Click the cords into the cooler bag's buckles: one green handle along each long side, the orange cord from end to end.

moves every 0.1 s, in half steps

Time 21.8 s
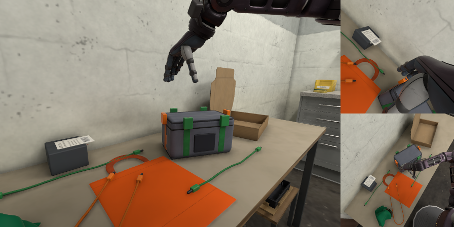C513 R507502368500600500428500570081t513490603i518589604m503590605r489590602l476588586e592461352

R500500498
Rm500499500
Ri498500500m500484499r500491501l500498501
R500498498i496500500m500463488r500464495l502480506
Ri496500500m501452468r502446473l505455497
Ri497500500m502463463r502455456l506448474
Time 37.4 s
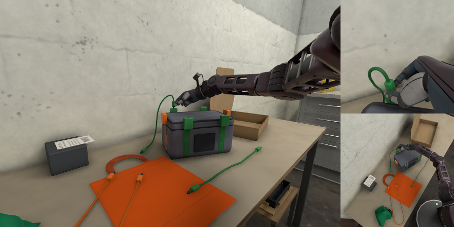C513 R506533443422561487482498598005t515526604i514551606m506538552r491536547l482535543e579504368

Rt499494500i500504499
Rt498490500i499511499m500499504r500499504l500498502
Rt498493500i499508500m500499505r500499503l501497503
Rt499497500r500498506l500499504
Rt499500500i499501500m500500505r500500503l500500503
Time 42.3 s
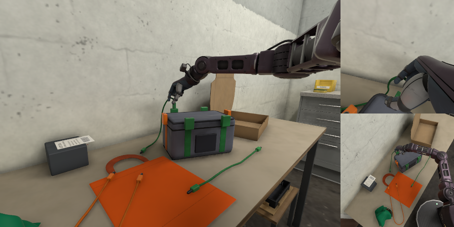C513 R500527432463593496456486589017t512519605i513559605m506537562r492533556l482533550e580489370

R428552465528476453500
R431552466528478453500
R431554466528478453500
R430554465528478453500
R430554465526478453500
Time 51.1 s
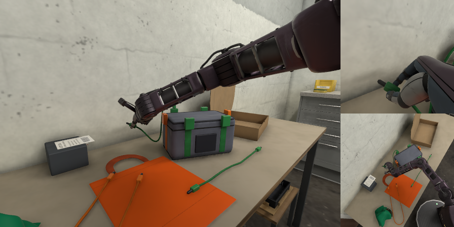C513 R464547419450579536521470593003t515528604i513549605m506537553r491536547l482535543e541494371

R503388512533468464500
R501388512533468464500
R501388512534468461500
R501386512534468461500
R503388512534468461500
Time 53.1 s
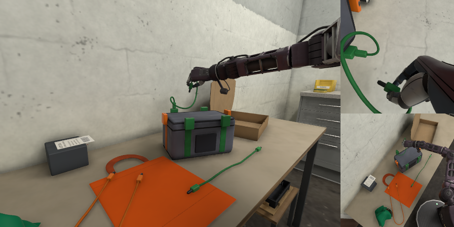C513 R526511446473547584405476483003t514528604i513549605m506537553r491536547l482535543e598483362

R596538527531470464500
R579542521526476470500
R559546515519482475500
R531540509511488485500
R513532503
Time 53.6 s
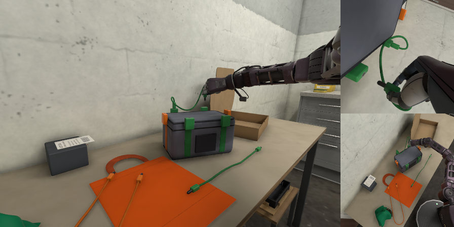C513 R542521451467538586407499464003t513528604i513549605m506537553r491536547l482535543e599493360

R502518500502498498500
hold
hold
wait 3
R495498497
hold
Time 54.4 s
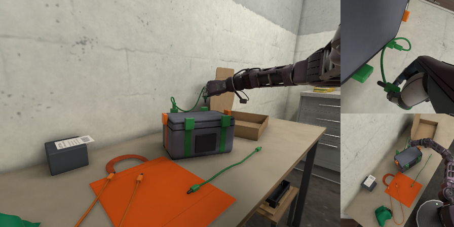C513 R542523451467538586407500464003t513528604i513549605m506537553r491536547l482535543e599495361

R495498497
hold
hold
R495508497505500505500
R494516493508500508500
R495522495506500509500
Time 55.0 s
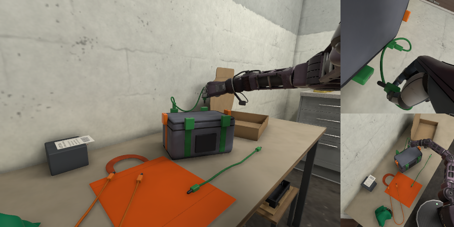C513 R541524451466535587407498464003t513528604i513549605m506537553r491536547l482535543e599498360

R495520495
R495516497
R497514497
R500512498
R500512498
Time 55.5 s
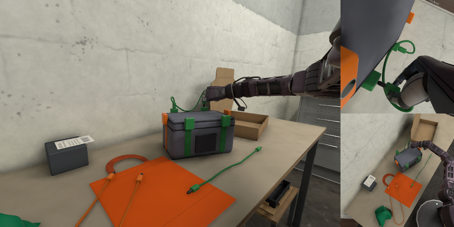C513 R541529451465534587407496464003t513528604i513549605m506537553r491536547l482535543e598502359

hold
hold
hold
R498508498t501513496i502487495
R500514498t502515495i503485494
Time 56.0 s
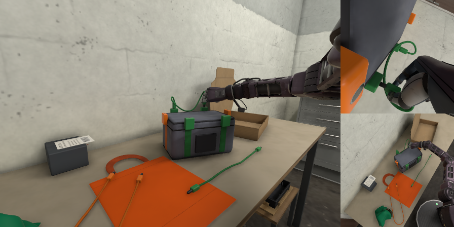C513 R541530450465534587407496464003t512528604i513549605m506537553r491536547l482535543e598502359

R500518498t503516495i503484494
R500518500t503512497i502488496
Rt503503500i500496499
Rt502498500i499501500
Rt503496500i500503500
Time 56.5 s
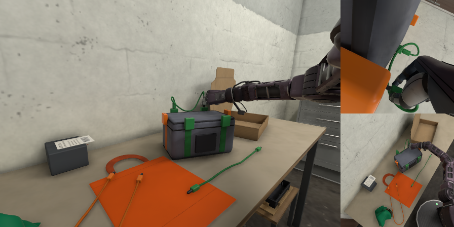C513 R541533450465534587407496464004t509527604i513550606m506537553r491536547l482535543e597504359

Rt502495500i500505500
Rt502491500i499509499m500501503r500500501l500500501
Ri499507500m500499503r500498505l501498503
Rt501496501m499500506r500499504l500499504
Rm499500505l500499502
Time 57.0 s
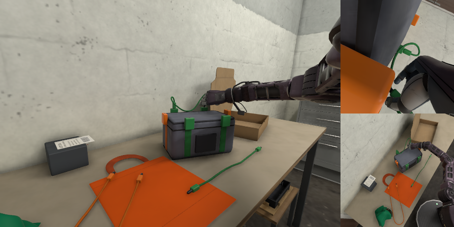C513 R541533451465534587407496464017t512518604i513559605m506537556r491534550l482534545e597504359

R498490498m500500505r500500502l501498503
R499482496m500500502l501499503
R502470498m500500502r500500502
R508464498r500500502
R514466499m500500502
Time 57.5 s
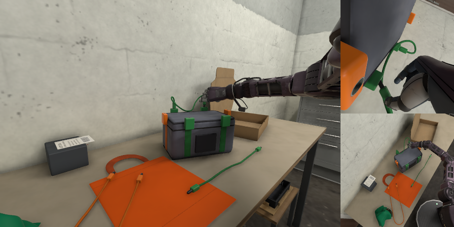C513 R542528451465534587407496464017t512518605i512560606m505537561r491534554l482533549e598501359

R518476498r500500502l500500501
R518492498
R514504499
R506518499
R500526500
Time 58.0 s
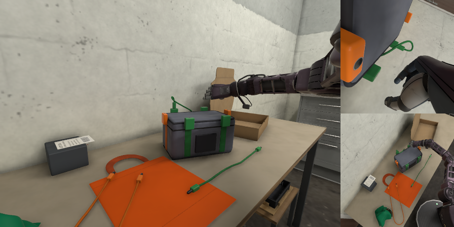C513 R546527451465534587407496464017t512518605i512560606m505537562r491534555l482533550e600500359

R498530498
R498530498
R498522500
R496512501
R496502501
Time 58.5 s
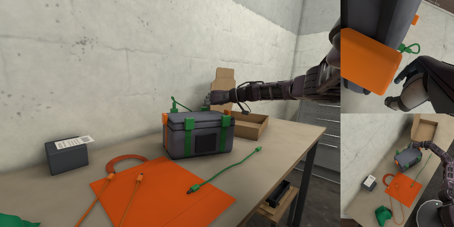C513 R546533452465534587407496464017t512518605i512560606m505537562r491534555l482533550e597504359

R496496499
R499474496
R500456492
R500460492
hold
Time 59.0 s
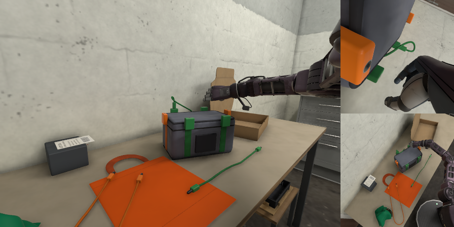C513 R546527451465534587407497464017t512518605i512560606m505537562r491534555l482533550e599500359

hold
hold
hold
R503494485
R508486473
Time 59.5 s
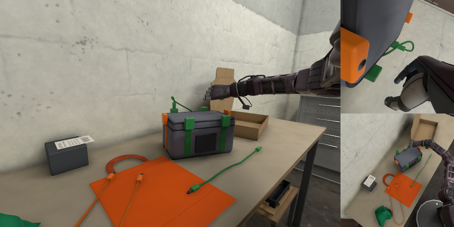C513 R546527451465534587407496464017t512518605i512560606m505537562r491534555l482533550e600500358

R517470455
R524452445
R538440452
R547440473e533474472
R547456498
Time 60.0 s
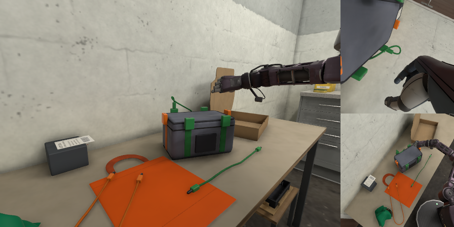C513 R554516441465534588407497464017t512518605i512560606m505537562r491534555l482533550e612493350

R537474510
R521490510
R507496503
R500498498
hold
hold
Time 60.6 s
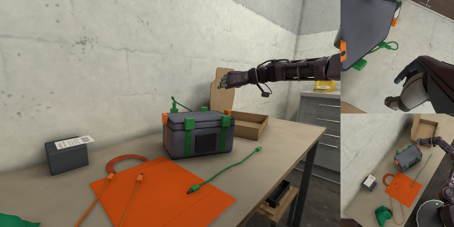C513 R559513443465534587407496464017t512518605i512560606m505537562r491534555l482533550e612492350

R496498499500502500500
R495488503501504504500
R492472510504508507500
R489454517505516513500e497486507
R485436524504522520500e497474507
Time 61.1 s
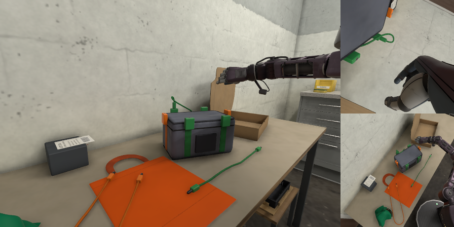C513 R558507446470530590405491471017t512518605i512560606m505537562r491534555l482533550e612491350

R483422526504528526500e497468507
R482410531501534533500e494468510
R482406529498538535500e494464510
R481408527492542539500
R484418522485546542500
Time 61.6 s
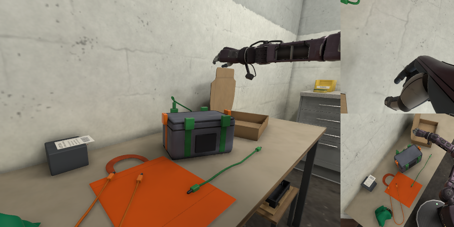C513 R555485453490528596407464501017t512518605i512560606m505537562r491534555l482533550e611481352

R485436516473548545500e482444512
R483462508461546544500e476440514
R481492498450544540500e473444514
R475518487443542538500e468442513
R469540472437540531500e464446514
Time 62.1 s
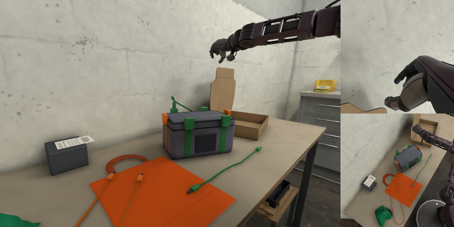C513 R551482453509562578432447551017t512518605i512560606m505537562r491534555l482533550e606467354

R465556455433538521500e462450515
R463566437429536514500e462454513
R464572424430532508500e460458513
R466570415431528501500e461464511
R469564411436524496500e463470510
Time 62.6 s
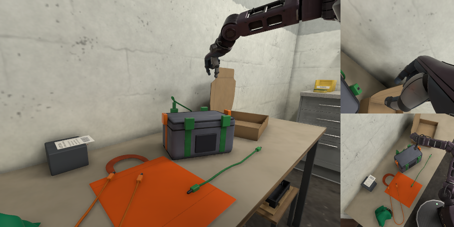C513 R544500435519594527455483588017t512518605i512560606m505537562r491534555l482533550e597456357

R474552412443520494500e465474510
R478542421452514495500e471482509
R483530434462510494500e477488507
R489520453472508494500e483496508
R494510473485504497500e489498507
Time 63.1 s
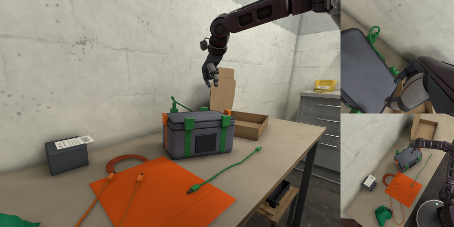C513 R541508419525597494464515592017t512518605i512560606m505537562r491534555l482533550e591451358

R497502488494502499500
hold
R500498498
hold
hold
B497497502
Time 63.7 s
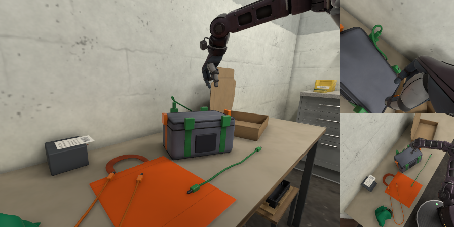C513 R541508418525596491465517592017t512518605i512560606m505537562r491534555l482533550e591451358

B489491508
B479483515
B469475522
B461468528
B454463532
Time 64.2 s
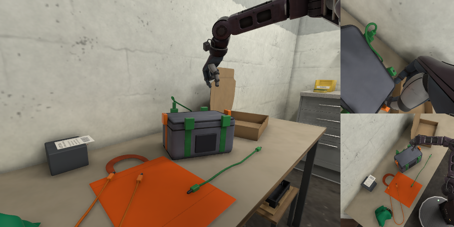C513 R543508425526596493460517590017t512518605i512560606m505537562r491534555l482533550e597451368

B451460535
B449458537
B448457537
B451459535
B455463532
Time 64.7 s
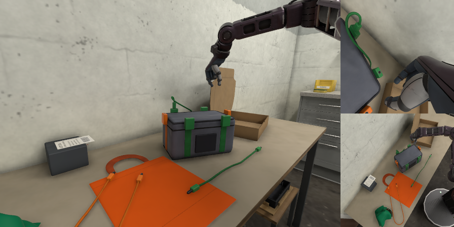C513 R549508442526596497447517583017t512518605i512560606m505537562r491534555l482533550e609451391

B461468528
B469475522
B479483515
B489491508
hold
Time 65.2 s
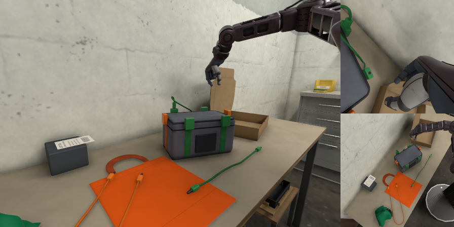C513 R551508449526596498442517580017t512518605i512560606m505537562r491534555l482533550e614451404

hold
hold
hold
hold
hold
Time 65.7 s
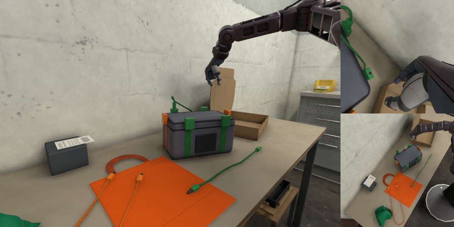C513 R551508449527596498443517580017t512518605i512560606m505537562r491534555l482533550e614451404

hold
R496498499
R485494505
R469490517
R442490534
